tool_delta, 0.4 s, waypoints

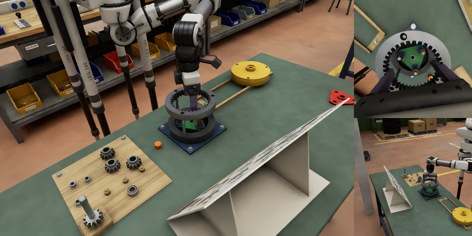R 8 466 661, 0 100 -1, 16 -1 -99, 100. Base. Camera 591, -5 63 78, 100 8 0

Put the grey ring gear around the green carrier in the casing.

R498500500501501499510 B500500500
